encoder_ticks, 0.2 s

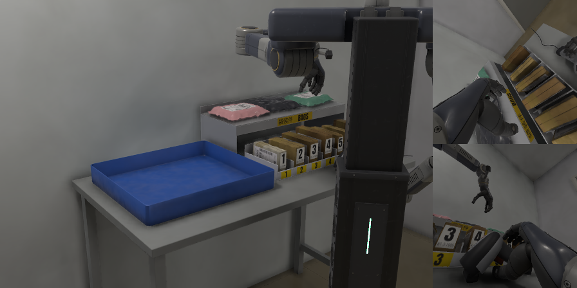R joints 44 22 -105 42 41 71 19, 502 -39 849, 72 67 -21, 41 -16 90, 62, tips 15 6 124, 21 83 125, 4 83 125, -13 84 122, -28 86 110. L joints 26 94 -91 64 82 -67 -7, 637 145 1077, -1 36 -93, -73 64 25, 74, tips 15 -3 125, 21 -91 126, 4 -91 125, -13 -91 121, -27 -91 108. Torso joints 657. Base. Camera -1307 194 1461, 94 16 -30, 16 -99 -1
2543,2294,856,2529,2516,2856,2260,62,15,6,124,21,83,125,4,83,125,-13,84,122,-28,86,110,2341,3120,1015,2781,2983,1281,1967,74,15,-3,125,21,-91,126,4,-91,125,-13,-91,121,-27,-91,108,657,0,0,2048

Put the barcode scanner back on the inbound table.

2548,2294,852,2530,2515,2856,2261,61,16,8,124,21,84,125,4,84,125,-13,85,122,-28,87,109,2340,3121,1015,2780,2983,1281,1967,74,15,-3,125,21,-91,126,4,-92,125,-13,-91,121,-27,-93,108,657,0,0,2048
